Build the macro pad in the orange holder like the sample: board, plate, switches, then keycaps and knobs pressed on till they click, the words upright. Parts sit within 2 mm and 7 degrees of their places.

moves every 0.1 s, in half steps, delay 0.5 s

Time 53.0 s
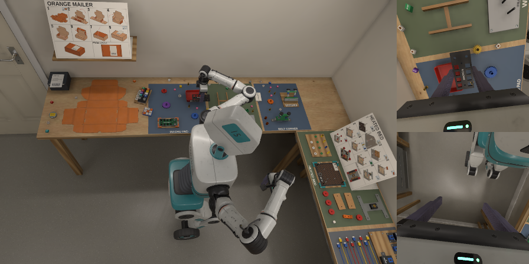C559 R622835355500600500489500599128e580767292 L536882541501600500507500400057e603818514

L418500412
L431500405
L441500405
L454502419498498500500
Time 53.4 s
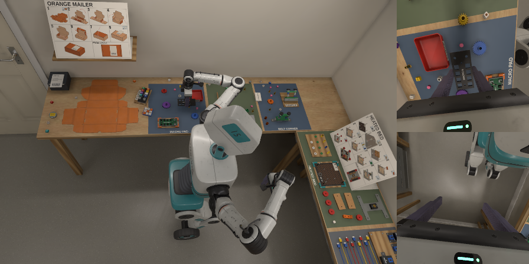C559 R622835355500600500489500599128e580767292 L511882529501600500508499400057e583817529

L469506441
L481512465
L491520485
L499520496
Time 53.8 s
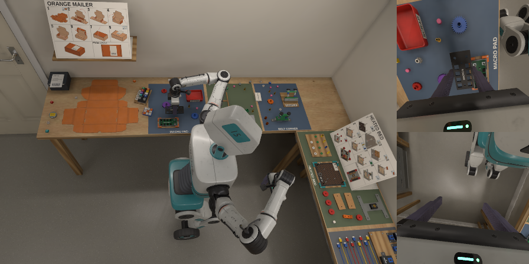C559 R622835355500600500489500599128e580767292 L494882510501600500509500400057e561818537

L500510500
L500502502
hold
hold
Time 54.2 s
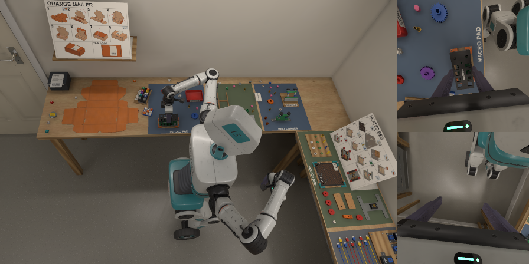C559 R622835355500600500489500599128e580767292 L488884498501600500510500401057e551820539

hold
hold
hold
L500508500502502500500
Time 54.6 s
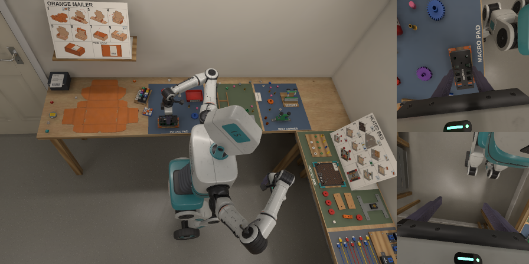C559 R622835355500600500489500599128e580767292 L488886498500600499510499400057e551820539

L498514500
L500520500
L500524502500500502500
L500524502
L500522500
L500518498
L500512500
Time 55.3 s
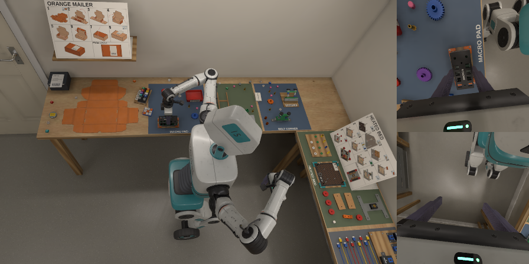C559 R622835355500600500489500599128e580767292 L488888498501600500509500400057e550820539

hold
hold
L500504500500502500510
L500504500500502500507
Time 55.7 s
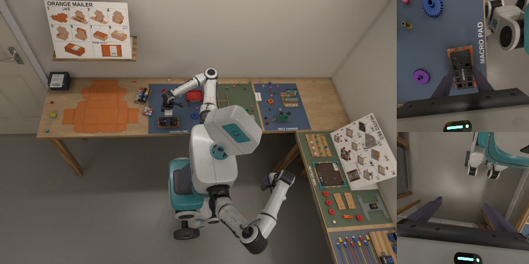C559 R622835355500600500489500599128e580767292 L488893498500600500509501400057e551819539

hold
L498504500502500500500
hold
hold
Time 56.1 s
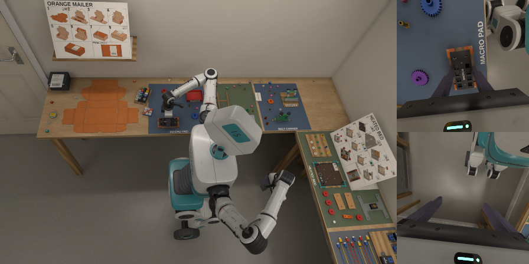C559 R622835355500600500489500599128e580767292 L488894498500600500509500400057e551819539

L502492500
L502480500
L496462503
L493442507
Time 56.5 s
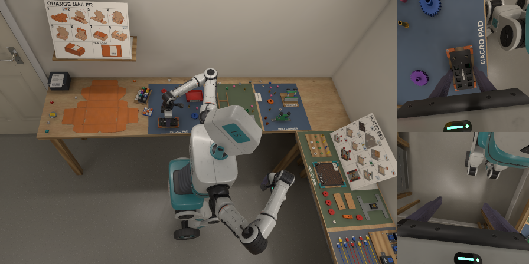C559 R622835355500600500489500599128e580767292 L487895498500600501509501400064e550819539

L483446519
L468468535
L462488538500500500461
L471496530
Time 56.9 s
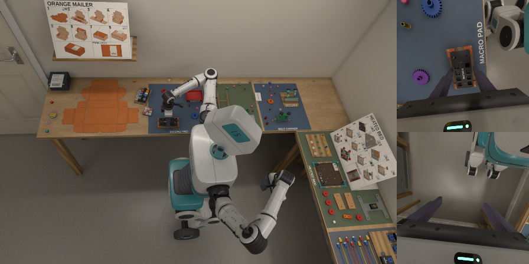C559 R622835355500600500489500599128e580767292 L487890499500600501509501400064e551819539

L485500517
hold
hold
L500500500
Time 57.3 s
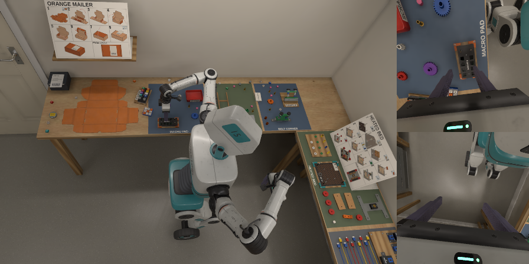C559 R622835355500600500489500599128e580767292 L482882505500600500509500400064e548820539

hold
hold
hold
B499500500
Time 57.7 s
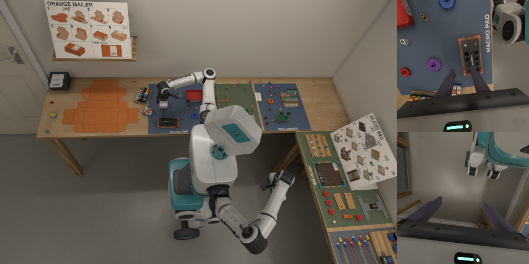C559 R622835355500600500489500599128e580767292 L480882507500600501509501400026e547820539

B495500500
B489500500
B482500500
B475500499
B470500499
B465500499
B460500499
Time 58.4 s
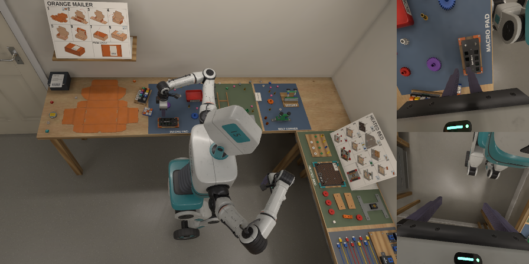C559 R621835355500600500489500599128e578767292 L479882507500600501509501400025e545820538

B454500499
B450500499
B446500499
B442500499
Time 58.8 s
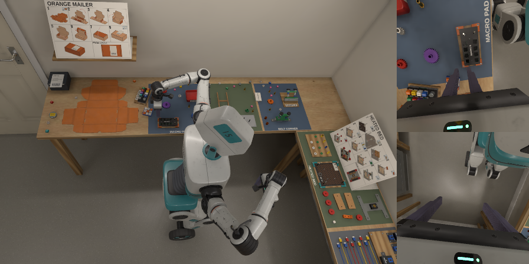C559 R609835353500600500489500599128e565767290 L467882505500600501508501400025e533820537

B438500499
B435500499
B433500499
B431500499
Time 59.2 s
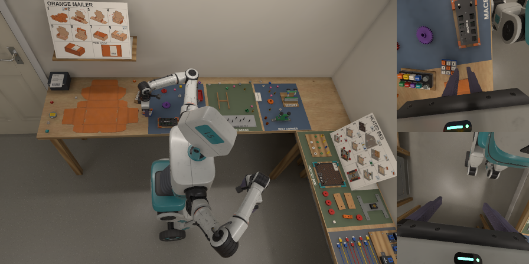C559 R588835350500600500489500599128e543767288 L447882503500600501508501400025e512820534

B430500498
B429500498
B428500499
B428500499
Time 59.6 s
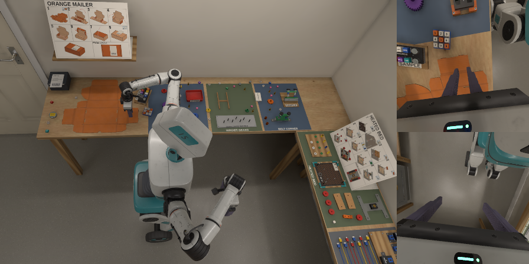C559 R560835347500600500489500599128e514767284 L419882500500600501508501400025e484820531

B429501498
B430501498
B431500499
B434500499
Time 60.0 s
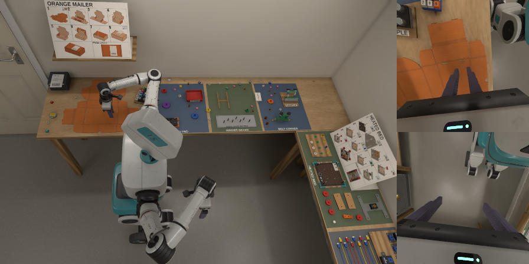C559 R529835343500600500490500599128e482767281 L389882497500600501507501400025e453820528

B437500499
B439500499
B443500499
B447500499
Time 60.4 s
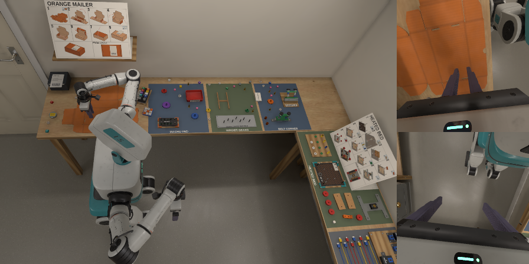C559 R497835340500600500490500600128e450767278 L358882495500600501507501400025e422820525

B451500499
B456500499
B461500499
B466500499
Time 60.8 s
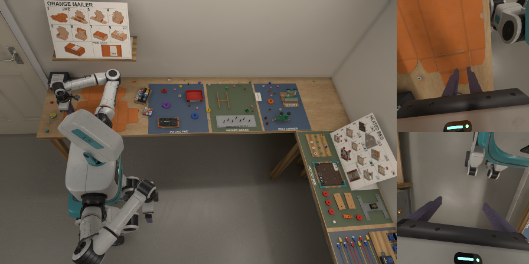C559 R469835337500600500491500600128e423767275 L330882492500600501507501400025e395820522

B472500499
B478500499
B484500500
B490500500
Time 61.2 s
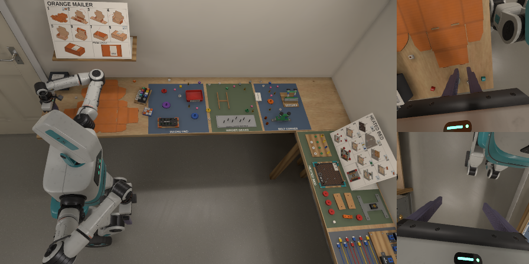C559 R448835335500600500491500600128e402767273 L309882490500600501506501400025e376820520

hold
hold
hold
hold
